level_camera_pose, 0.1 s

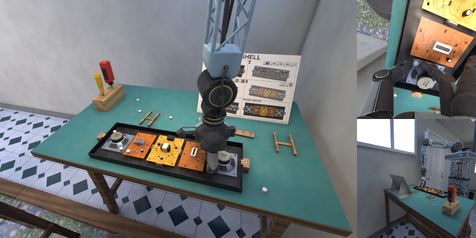R 85 477 389, 1 100 0, 2 0 100, 17, tips 0 -21 176, 30 123 159, 0 19 179, -30 123 159. Base. Camera 523, -2 60 80, 100 4 0
R521619347501600500502500600017t500500500i500500500m500500500r500500500 B500500500

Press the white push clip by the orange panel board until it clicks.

R521618349501600500502500600017i500502498r500501499
